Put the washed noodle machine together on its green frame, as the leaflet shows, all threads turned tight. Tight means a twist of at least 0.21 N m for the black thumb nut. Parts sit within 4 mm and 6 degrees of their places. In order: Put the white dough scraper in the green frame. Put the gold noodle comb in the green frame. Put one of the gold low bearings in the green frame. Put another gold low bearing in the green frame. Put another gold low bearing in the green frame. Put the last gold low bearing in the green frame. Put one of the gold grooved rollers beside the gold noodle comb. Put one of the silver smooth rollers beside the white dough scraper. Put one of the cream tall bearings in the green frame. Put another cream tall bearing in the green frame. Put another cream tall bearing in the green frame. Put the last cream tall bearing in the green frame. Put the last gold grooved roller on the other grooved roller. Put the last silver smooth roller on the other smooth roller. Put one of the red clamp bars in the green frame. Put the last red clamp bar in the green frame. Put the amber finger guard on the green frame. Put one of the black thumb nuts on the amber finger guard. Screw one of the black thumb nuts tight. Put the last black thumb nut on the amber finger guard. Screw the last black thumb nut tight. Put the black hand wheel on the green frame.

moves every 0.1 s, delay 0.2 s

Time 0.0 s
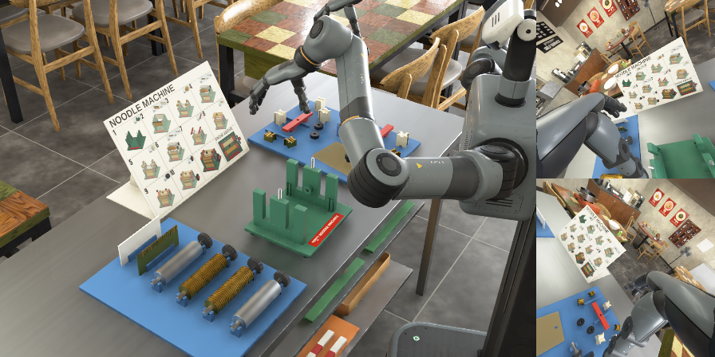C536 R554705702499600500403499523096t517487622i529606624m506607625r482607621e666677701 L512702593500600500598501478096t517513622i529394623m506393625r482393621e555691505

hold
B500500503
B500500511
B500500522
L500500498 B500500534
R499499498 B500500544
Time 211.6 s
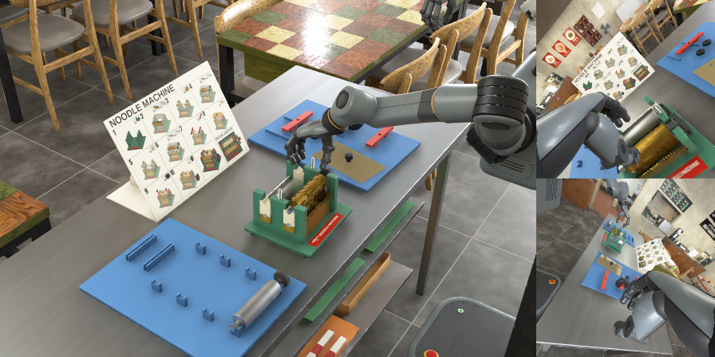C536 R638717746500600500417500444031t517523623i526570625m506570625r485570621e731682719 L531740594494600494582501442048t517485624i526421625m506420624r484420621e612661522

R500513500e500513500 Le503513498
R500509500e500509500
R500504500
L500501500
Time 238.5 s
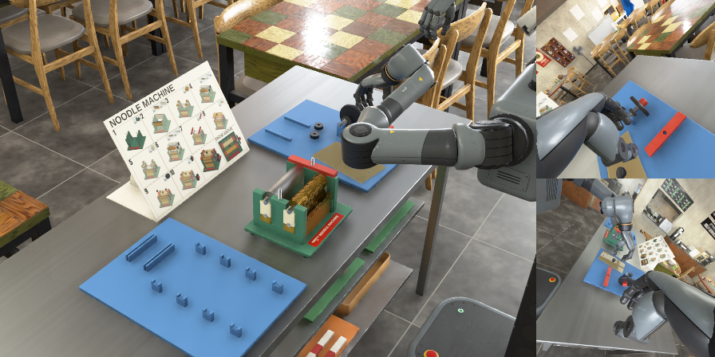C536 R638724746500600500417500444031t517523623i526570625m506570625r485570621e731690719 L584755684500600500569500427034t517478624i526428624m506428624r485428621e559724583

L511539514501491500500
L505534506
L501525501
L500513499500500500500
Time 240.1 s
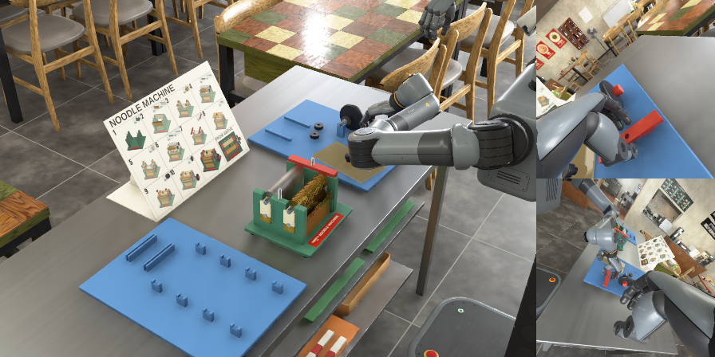C536 R638724746500600500417500444031t517523623i526570625m506570625r485570621e731690719 L591784694500600500581500441034t517478624i526428624m506428624r485428621e566736599

hold
Lt500496500i500502500m500502500r500502500
Lt500491500i499507500m500508500r501508500
Lt500489500i499511500m500511500r501511500
Lt500497499i500501500m500501500r500504500
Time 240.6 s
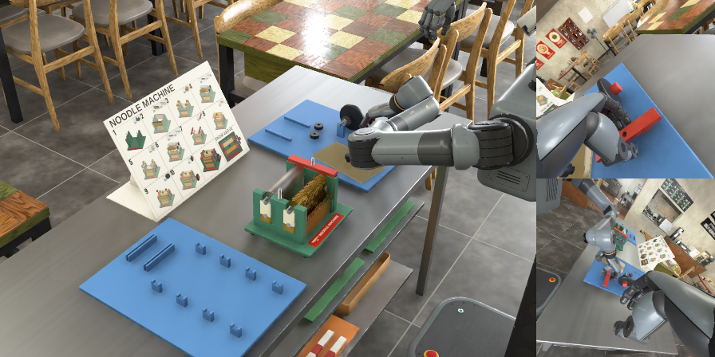C536 R638724746500600500417500444031t517523623i526570625m506570625r485570621e731690719 L591785693500600500581500441033t517478624i526429624m506428624r485429621e566736598

Lt501493498i500502499m500499499r500502500
Lt502486495i500504498m500500498r500502499
L500498500t502483495i499507498m500503499
L500488500t501486496i499508498r500503499
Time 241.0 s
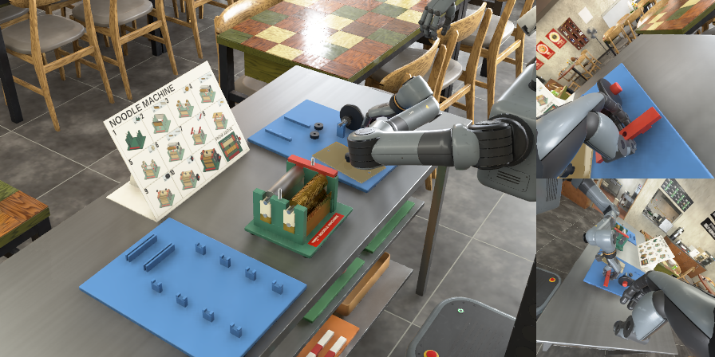C536 R638724746500600500417500444031t517523623i526570625m506570625r485570621e731690719 L591785693500600500581500441021t517471623i525434624m506433624r486435621e566736598

L500475500i499509497m500504499
L499462500t501486496i499510497
L499452500e496480502
L500447500e497475505
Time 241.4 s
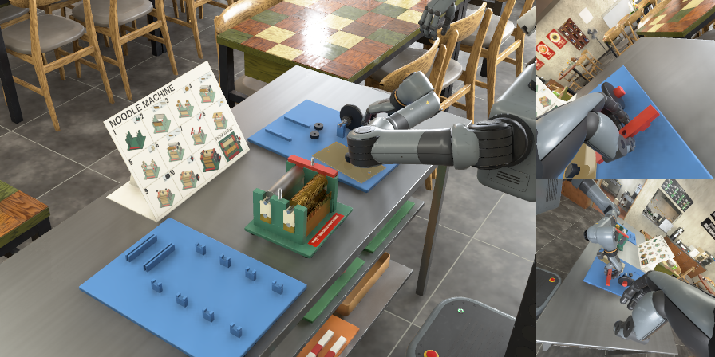C536 R638724746500600500417500444031t517523623i526570625m506570625r485570621e731690719 L591780694500600500581500441017t517468623i525434624m506434624r486436621e565734599

L500447499500501500500e497475503
L496449493500503500500
L489455485500506500500
L480470472500511500500
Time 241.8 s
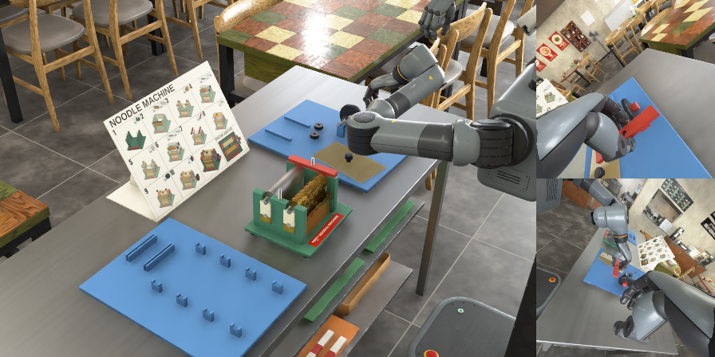C536 R638724746500600500417500444031t517523623i526570625m506570625r485570621e731690719 L591758693500600500581500441017t517468623i525434624m506435623r486436621e564725600

L473484461500514500500
L470492456500516500500
L470495456500517500500e496499432
Re500500500 L470496456499517500500e503495432
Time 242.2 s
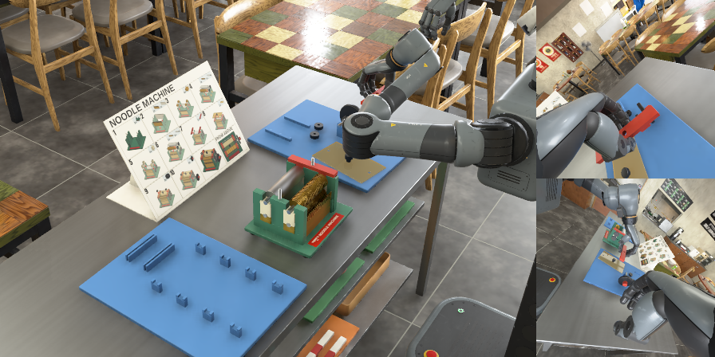C536 R638724746500600500417500444031t517523623i526570625m506570625r485570621e731690719 L583744682500600501571501429017t517468623i525434624m506435623r486436621e559721585

L470495456499516499500
L470494457500516499500
L470495456500517500500
L469495456500517500500
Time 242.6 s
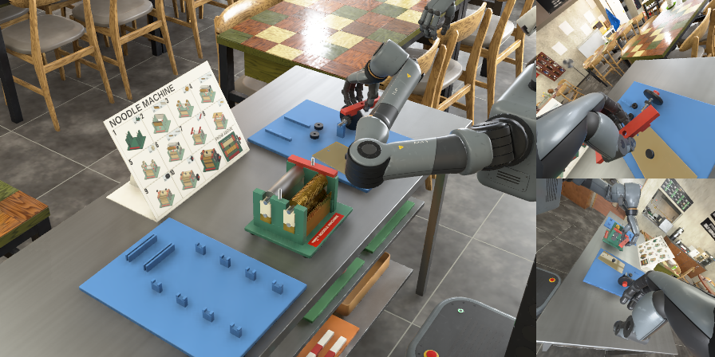C536 R638724746500600500417500444031t517523623i526570625m506570625r485570621e731690719 L569742662500600500550500414017t517468623i525434624m506435623r486436621e560719555

L469495456499516500500
L470495456499516500500
L469495457500517499500
L469495457500517499500
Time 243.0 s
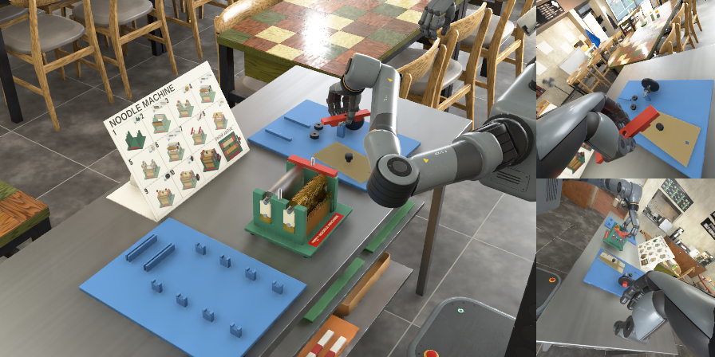C536 R638724745500600500417500444031t517523623i526570625m506570625r485570621e731690719 L556740643500600500526500404017t517468623i525434624m506435623r486436621e571712531

L469494456500516500500
L469494455499516500500e513485491
L469495455499517500500
L469495456499517500500
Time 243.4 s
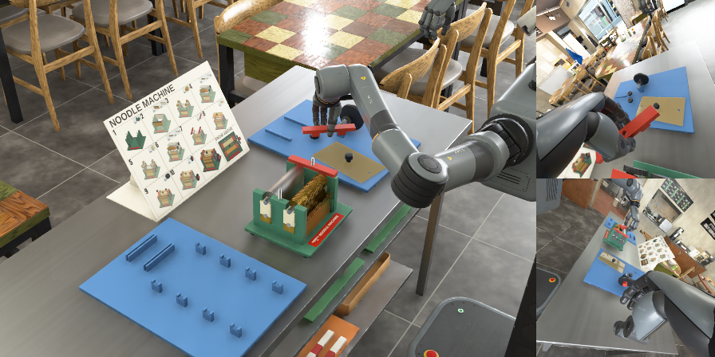C536 R638724745500600500417500444031t517523623i526570625m506570625r485570621e731690719 L542737624500600501501501400017t517468623i525434624m506435623r486436621e581703521

L469496455499517499500
L469496455499517499500
L469496455499517499500
L469499455499517499500
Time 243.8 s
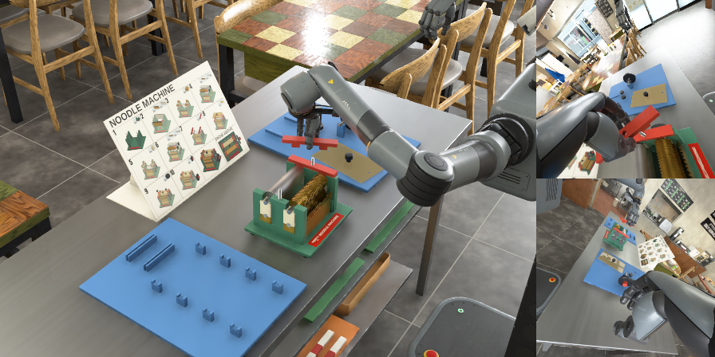C536 R638724746500600500417500444031t517523623i526570625m506570625r485570621e731690719 L529735605499600501476501403017t517468623i525434624m506435623r486436621e582703520

L471505458499516500500
L477521467498513500500t500486496i499509498m500504499
L485536478498509499500e492511508
L493536489e497509502
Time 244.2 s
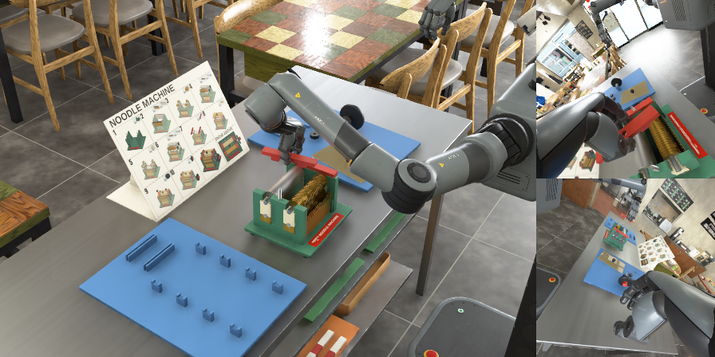C536 R638724745500600500417500444031t517523623i526570625m506570625r485570621e731690719 L515734585499600503452502412017t517468623i525434624m506435623r486436621e575711526

L498526496
L501513499
L501504500
hold
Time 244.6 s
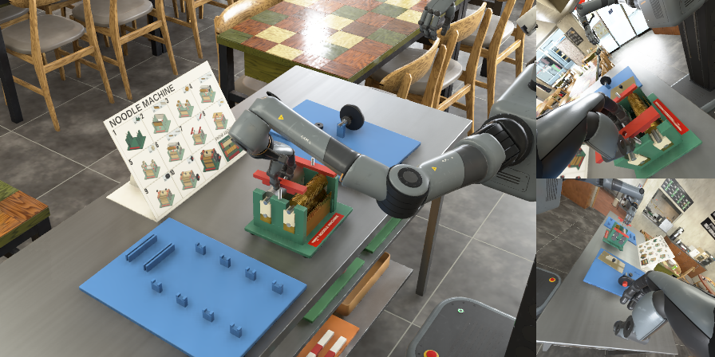C536 R638724745500600500417500444031t517523623i526570625m506570625r485570621e731690719 L511748579501600501445501416017t516469623i525435624m506435624r486436621e574716527

hold
L500500499500503500500
L500501498500504500500
L500502499500503500500
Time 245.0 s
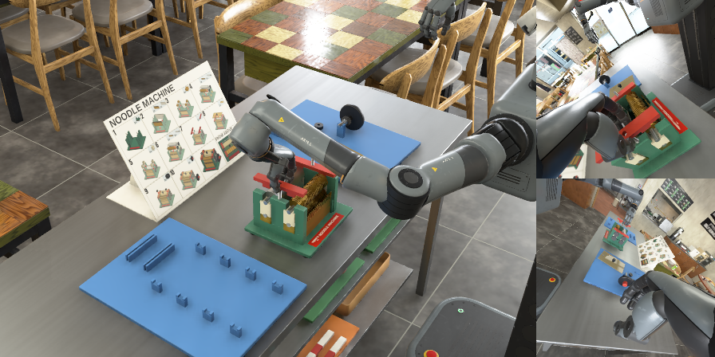C536 R638724745500600500417500444031t517523623i526570625m506570625r485570621e731690719 L511749579500600501445501416017t516469623i525435624m506435624r486436621e574716527

L500503499
L500503499
L501504500
L501504500
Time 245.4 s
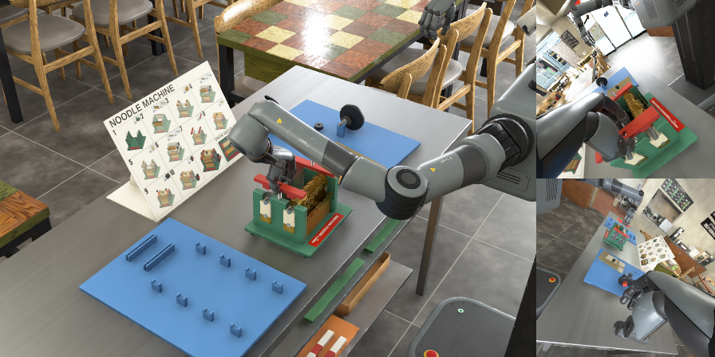C536 R638724745500600500417500444031t517523623i526570625m506570625r485570621e731690719 L511750579500600501442501419017t516469623i525435624m506435624r486436621e573717528

L500503500
L500502500
hold
hold
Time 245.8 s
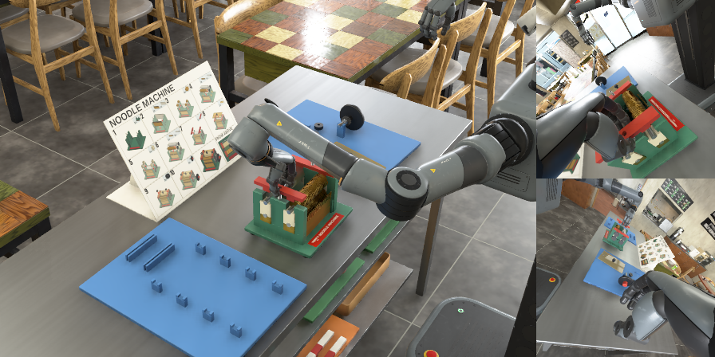C536 R638724745500600500417500444031t517523623i526570625m506570625r485570621e731690719 L511752578500600501442501419017t516469623i525435624m506435624r486436621e573717527

hold
L500500500
L501501499501499500500
L501504499
L500506500
